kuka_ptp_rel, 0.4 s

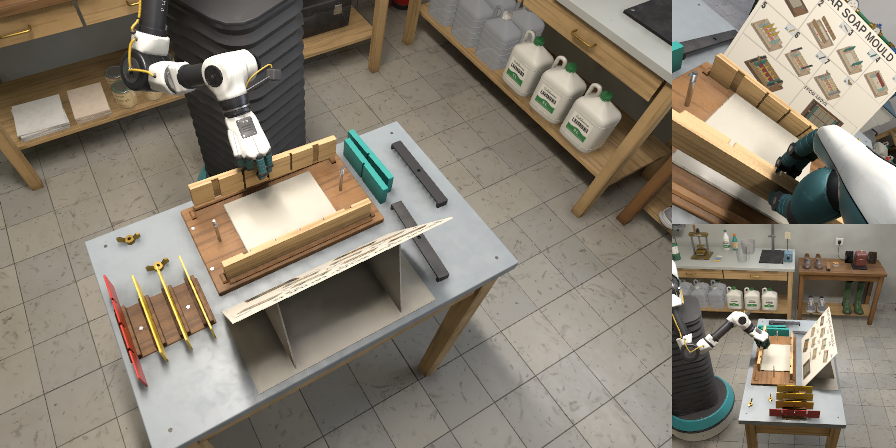R joints 4 35 119 16 -87 37, 442 -392 115, 1 0 -100, 91 -40 1, 9, tips 15 34 124, 24 58 126, 6 59 125, -10 43 56, -22 42 51. Torso joints 391. Base. Camera 1000 -880 970, -32 46 -83, 79 61 4

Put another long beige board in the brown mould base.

PTP_REL {A1 -4.63, A2 2.15, A3 1.31, A4 0.54, A5 4.10, A6 2.85}
GRIP(0.0)
